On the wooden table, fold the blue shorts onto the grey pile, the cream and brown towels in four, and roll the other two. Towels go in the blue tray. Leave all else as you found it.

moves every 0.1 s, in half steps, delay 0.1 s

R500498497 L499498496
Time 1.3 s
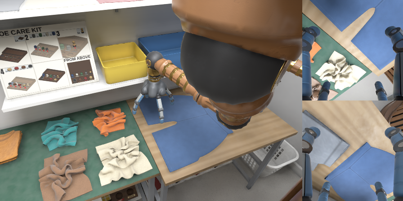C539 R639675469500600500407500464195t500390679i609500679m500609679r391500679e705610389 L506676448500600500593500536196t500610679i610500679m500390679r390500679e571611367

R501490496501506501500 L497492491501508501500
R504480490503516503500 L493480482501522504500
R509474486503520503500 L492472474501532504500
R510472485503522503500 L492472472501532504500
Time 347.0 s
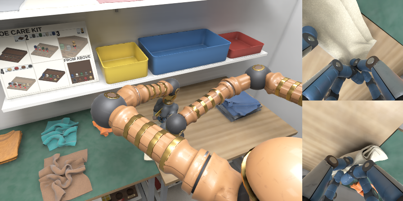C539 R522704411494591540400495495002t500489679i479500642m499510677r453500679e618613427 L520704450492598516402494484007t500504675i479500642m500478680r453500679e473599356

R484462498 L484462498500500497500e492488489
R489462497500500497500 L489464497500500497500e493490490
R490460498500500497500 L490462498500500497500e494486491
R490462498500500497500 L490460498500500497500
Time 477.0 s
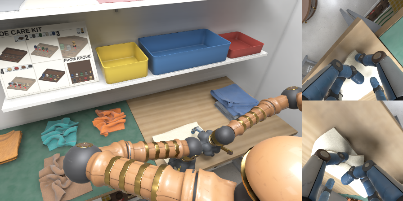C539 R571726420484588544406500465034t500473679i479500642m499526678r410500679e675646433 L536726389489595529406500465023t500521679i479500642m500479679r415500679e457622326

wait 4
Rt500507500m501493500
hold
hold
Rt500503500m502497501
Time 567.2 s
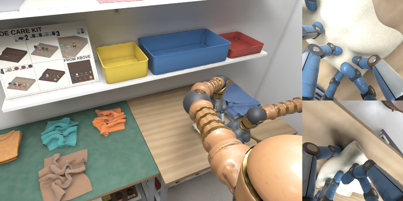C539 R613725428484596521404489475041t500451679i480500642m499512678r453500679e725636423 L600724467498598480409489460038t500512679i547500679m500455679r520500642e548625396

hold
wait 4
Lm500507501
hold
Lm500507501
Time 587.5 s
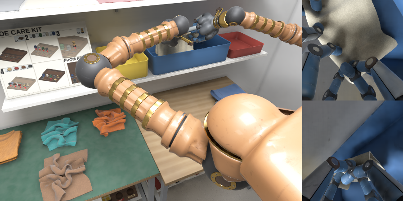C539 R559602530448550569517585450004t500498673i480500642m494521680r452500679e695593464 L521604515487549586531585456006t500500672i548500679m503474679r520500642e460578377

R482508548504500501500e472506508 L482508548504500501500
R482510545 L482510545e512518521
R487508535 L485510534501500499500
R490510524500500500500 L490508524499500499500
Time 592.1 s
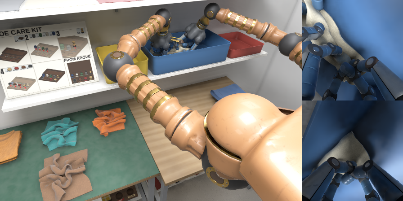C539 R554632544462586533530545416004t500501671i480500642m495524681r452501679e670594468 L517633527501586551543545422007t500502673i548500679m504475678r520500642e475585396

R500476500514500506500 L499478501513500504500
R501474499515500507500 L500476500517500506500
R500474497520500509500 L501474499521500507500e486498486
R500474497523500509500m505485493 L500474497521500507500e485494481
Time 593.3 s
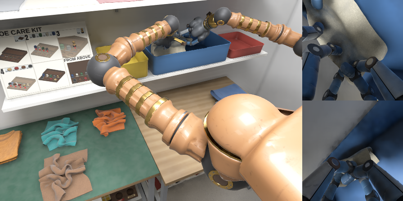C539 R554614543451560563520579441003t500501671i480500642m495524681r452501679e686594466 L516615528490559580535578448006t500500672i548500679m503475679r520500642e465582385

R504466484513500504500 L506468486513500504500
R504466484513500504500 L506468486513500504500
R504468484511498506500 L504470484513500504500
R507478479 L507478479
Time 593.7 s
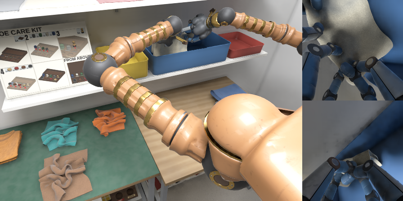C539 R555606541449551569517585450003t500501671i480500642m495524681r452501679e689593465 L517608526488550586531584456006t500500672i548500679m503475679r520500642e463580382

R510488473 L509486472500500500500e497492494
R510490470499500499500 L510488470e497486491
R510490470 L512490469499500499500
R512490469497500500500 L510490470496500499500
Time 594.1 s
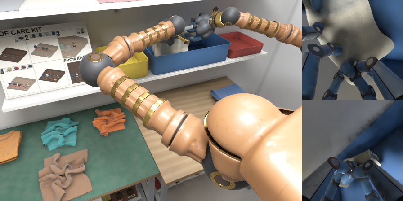C539 R557603536448549569516586452003t500501671i480500642m495524681r452501679e693593464 L519604521487548587530585458006t500500672i548500679m503475679r520500642e461578379

R512490469496500499500 L510490470496500499500
R510492468490500496500 L512492466492500497500
R512494463486500494500 L513492462486500494500e502476493
R513492462485500493500 L513492462483500494500
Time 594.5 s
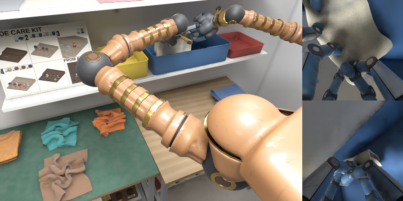C539 R559602529448553567518583448003t500501671i480500642m495524681r452501679e695590463 L522603514488552585532583454006t500500672i548500679m503475679r520500642e460576377

R513492465485500493500 L515492463483500494500
R507496479490500496500 L509494477
R502498493496500499500 L503498492496500499500
hold
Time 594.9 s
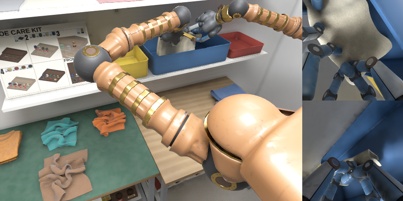C539 R562601522451561562521577440003t500501671i480500642m495524681r452501679e696586463 L524602507490560579535577446006t500500672i548500679m503475679r520500642e460571375

hold
R501498496 L500498497
hold
hold
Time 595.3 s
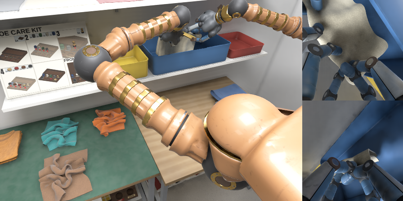C539 R562601523451562561521577439003t500501671i480500642m495524681r452501679e695586463 L524602507491561579535576445006t500500672i548500679m503475679r520500642e460571375

hold
L500498497
hold
hold
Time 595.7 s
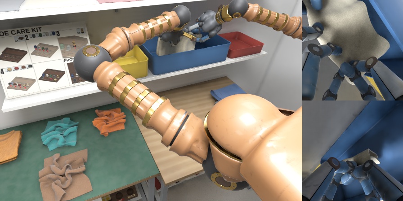C539 R562601523451562561521577439003t500501671i480500642m495524681r452501679e696586463 L524602507490561579535576445006t500500672i548500679m503475679r520500642e461571375

hold
hold
hold
hold
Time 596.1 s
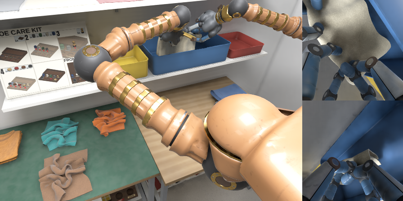C539 R562601523451562561521577439003t500501671i480500642m495524681r452501679e696586463 L524602507490561579535576445006t500500672i548500679m503475679r520500642e460571375

hold
hold
hold
hold
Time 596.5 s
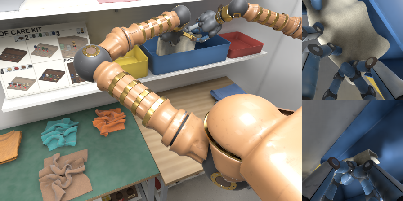C539 R562601523451562561521577439003t500501671i480500642m495524681r452501679e696586463 L524602507490561579535576445006t500500672i548500679m503475679r520500642e460571375

hold
hold
hold
hold
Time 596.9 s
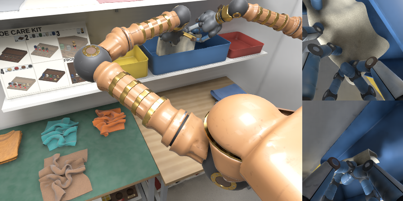C539 R562601523451562561521577439003t500501671i480500642m495524681r452501679e696586463 L524602507490561579535576445006t500500672i548500679m503475679r520500642e460571375

hold
hold
R500508497492500497500 L501508496492500497500
R501520496483500494500e484494504 L501518496485500493500
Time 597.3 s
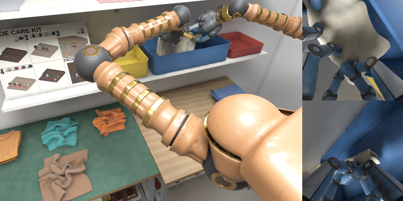C539 R562601523451562561521577439003t500501671i480500642m495524681r452501679e696586463 L524602507490561579535576445006t500500672i548500679m503475679r520500642e460571375

R501524496482500493500 L501522496482500493500
R501522499483500494500 L500522497483500494500
R497520508492500497500 L496518507
R491518520503500500500 L491516520503500500500e507514516
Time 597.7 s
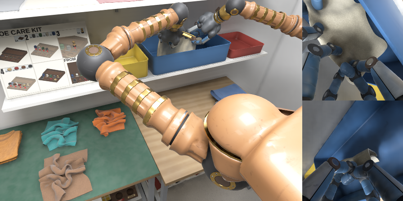C539 R562606522454571553524567430003t500501671i480500642m496524681r452501679e693585463 L524608506494571570538567436006t500500672i548500679m503475679r520500642e462572378

R490516524507502502500 L491516525507500502500e505516514
R490514524508500503500 L491516525508500503500e505518514
R490516524508500503500 L490516524508500503500
R493516524506500503500 L491516523507500502500
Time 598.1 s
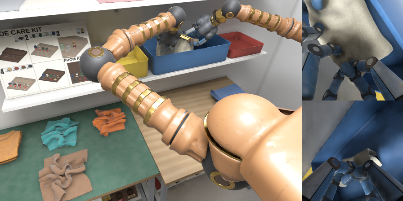C539 R560611528453569555524570432003t500501671i480500642m496524681r452501679e691588464 L522612512493569572538569438006t500500672i548500679m503475679r520500642e463574380

R491514523504500501500 L490514521504500501500
R491512520 L491512520
R493512518 L493512518
R494512520 L493514518
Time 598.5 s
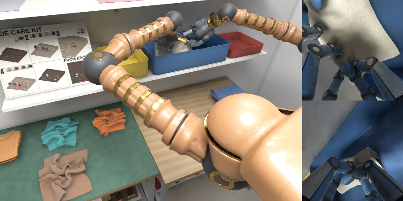C539 R558614534453568557523572434003t500501671i480500642m495524681r452501679e688591465 L520615518492567574537571440006t500500672i548500679m503475679r520500642e463578382

R493514518501500501500 L491514520e510512516
R493514518 L493512518
R494512517497500500500 L494510517499498499500
R494512514493500498500 L494514514494500497500
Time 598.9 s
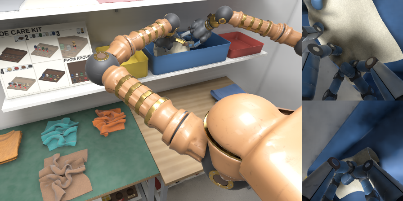C539 R556618539453567557523572434003t500501671i480500642m496524681r452501679e686594466 L518619523492567574537571440006t500500672i548500679m503475679r520500642e465580384

R494514514492500497500 L494514514492500497500
R493514515493500496500 L494514514492500497500
R493514515494500497500 L494514514492500497500
R496516516493502498500 L494514514493500498500
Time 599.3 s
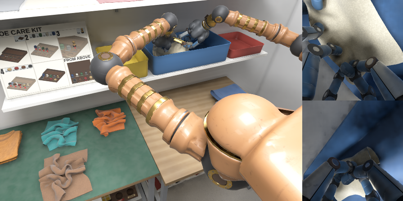C539 R554622543454572553525567430003t500501671i480500642m496524681r452501679e681594467 L517623527494571570539566436006t500500672i548500679m503475679r520500642e467582388

R496518516493502498500e469502505 L494518517494500497500e520510523
R494522517494500497500 L493522518494498497500
R494524520494500497500 L493522518494500497500
R493524518494500497500 L494522517494500497500
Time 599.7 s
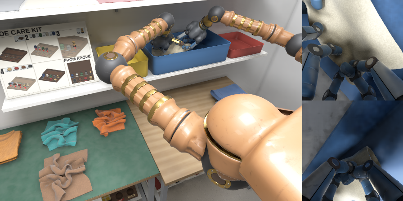C539 R553626547456575549525563426003t500502671i480500642m496524681r452501679e677595468 L515627531495575566540562433006t500501673i548500679m504475679r520500642e470584392

R494514508 L496512510
L500502500
hold
hold
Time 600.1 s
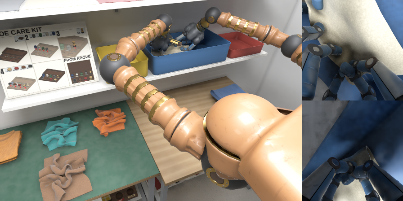C539 R552630550457577547526560425003t500502670i480500642m496524681r452501679e673596468 L514631534496577564541559431006t500501673i548500679m504475679r520500642e472586394

hold
hold
R500500500 L500500500
R499498501 L500500500
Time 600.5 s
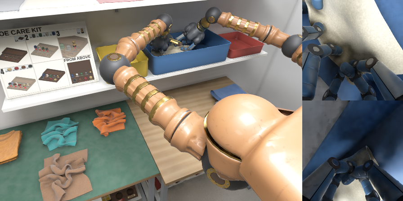C539 R552630550457577547526561425003t500502670i480500642m496524681r452501679e673596468 L514631534496577564541560431006t500501673i548500679m504475679r520500642e472586394

hold
hold
R503498497500500500500
hold
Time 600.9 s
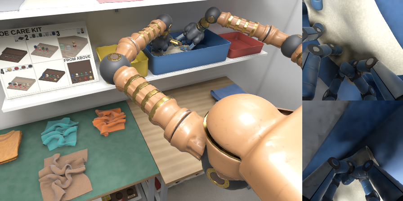C539 R551630550457577547526560425003t500502670i480500642m496524681r452501679e673596468 L514631534496577564541560431006t500501673i548500679m504475679r520500642e472586394

Lt500512503m496500500
R500498497
Lt500514504
Lt500513504
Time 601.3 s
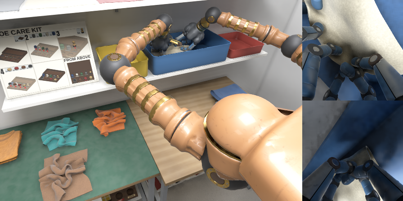C539 R552630550457577547526560425003t500502670i480500642m496524681r452501679e673596468 L514631534496577564541560431017t500511675i548500679m500475679r520500642e472586394

hold
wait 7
L501498496
hold
L501498496
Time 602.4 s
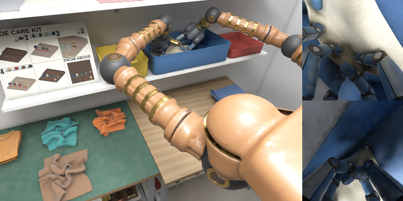C539 R552630550457577547526560425003t500502670i480500642m496524681r452501679e673596468 L514631534496577564541560431027t500521678i548500679m500475679r520500642e472586394

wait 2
Rt500488508m504504499
Rt500484506m504506499
Rt500485506m504504499
Rt500487503m502501498
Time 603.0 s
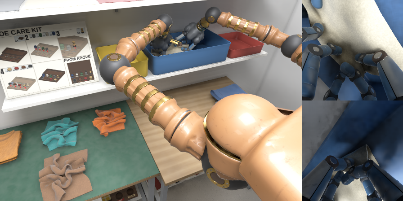C539 R552630550457577547526560425018t500490676i480500642m499527680r452500679e673596468 L514631534496577564541560431027t500521678i548500679m500475679r520500642e472586394

Rm501499499
hold
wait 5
R501496496
hold
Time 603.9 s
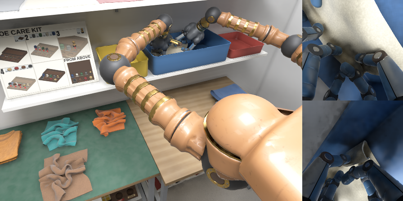C539 R552630550457577547526560425027t500480679i480500642m500527679r452500679e673596468 L514631534496577564541560431027t500521678i548500679m500475679r520500642e472586394

hold
hold
R500488497501500501500 L500486497501500501500
R500476497504500501500 L501476496504500501500
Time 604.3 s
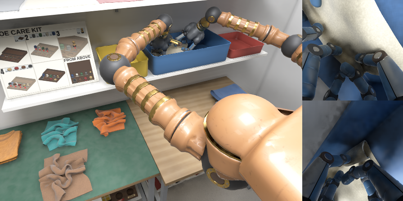C539 R552630550456577547526560425027t500480679i480500642m500527679r452500679e673596468 L514631534496577564541560431027t500521678i548500679m500475679r520500642e472586394

R501474496504500501500 L501474496506500503500
R501480496506500503500 L501480496506500503500
R501482496507500502500 L501482496507500502500e501494501
R501482496507500502500 L500482497507500502500
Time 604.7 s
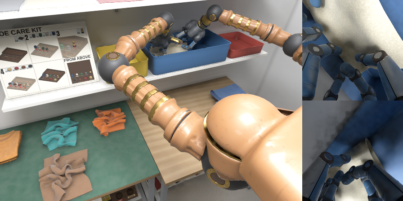C539 R552625550455574550525564427027t500480679i480500642m500527679r452500679e674595468 L514626534495574567540563433028t500522678i548500679m500475679r520500642e472585393

R500482497508500503500 L500482497507500502500
R500482497508500503500 L501484496508500503500
R501482496507500504500 L500484497508500503500
R501482496510500504500e507498499 L500482497508500503500
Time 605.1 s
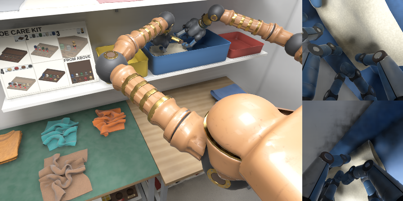C539 R552621550454571554524568431027t500480679i480500642m500527679r452500679e676594468 L514622534493570571538568437028t500522678i548500679m500475679r520500642e470583391

R502482493511500503500 L503480494510500504500
R503478492513500504500 L503480492513500504500
R503480489510500504500 L502480490513500504500e493498493
R503482489508500503500 L503482489510500504500
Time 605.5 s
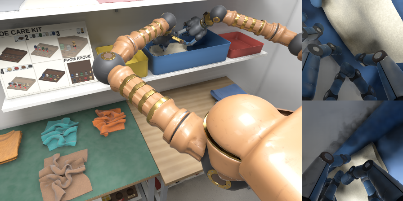C539 R552617549452564560522575437027t500480679i480500642m500527679r452500679e680593467 L514618533491564577536574443028t500522678i548500679m500475679r520500642e468583389

R504482490508500503500 L506484489508500503500
R503484489507498504500 L504486490507500502500
R502490493506498503500 L502490493504500501500
hold
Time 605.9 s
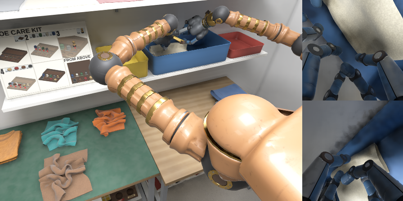C539 R553613547450560563520579442027t500480679i480500642m500527679r452500679e683593467 L515615532490559580535578448028t500522678i548500679m500475679r520500642e467581387

hold
hold
R504486487504500501500 L503486489506500503500
R509474477510500504500 L507474479510500504500
R510470473513500504500 L509470475513500504500
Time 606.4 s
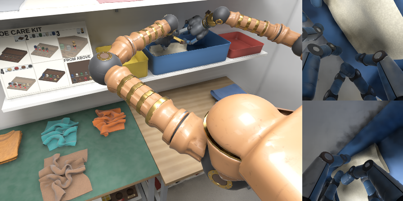C539 R553613547450558564520580443027t500480679i480500642m500527679r452500679e684594466 L515614531489557581534579449028t500522678i548500679m500475679r520500642e466581386

R509470475511500503500 L509470475513500504500e492494489
R507472476510500504500 L507474476511500503500
R509474477510500504500 L509476477508500503500
R509482475 L510482476
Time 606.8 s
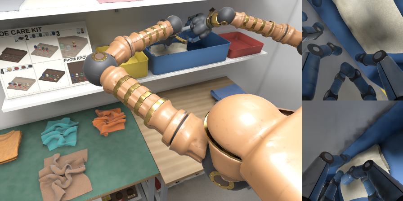C539 R555606542448551569517585450027t500480679i480500642m500527679r452500679e689593465 L517607526487549586531584457028t500522678i548500679m500475679r520500642e463579382

R509488472500500500500 L510486473
R510490470 L509490469499500499500
R510490470496500499500 L510490468e497488491
R509490469 L512490469497500500500e499486493
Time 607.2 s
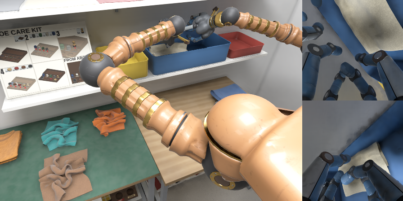C539 R557603536448549570516586452027t500480679i480500642m500527679r452500679e693593464 L519604520487548587531585458028t500522678i548500679m500475679r520500642e461579379

R510490470 L512492472
R507494482499500499500 L506494483497500500500
hold
hold
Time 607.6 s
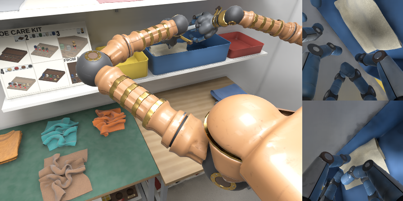C539 R559601531448550569517585450027t500480679i480500642m500527679r452500679e695591463 L521603515487549586531584456028t500522678i548500679m500475679r520500642e460576377

hold
R504496482 L507496482
R512494466497500500500 L513494465499500499500
R516492459 L513492459e493492487
